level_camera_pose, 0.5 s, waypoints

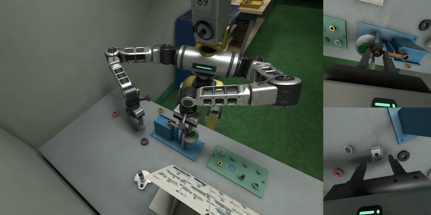R -174 685 519, 0 100 0, 65 0 -76, 63. L 81 608 403, 0 100 0, -82 0 57, 36. Base. Camera 764, -4 75 66, 100 5 0
R457671380500600500565500424063 L520652351500600500418500557036 B500500500

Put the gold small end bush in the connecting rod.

L528645345500600500417500555036
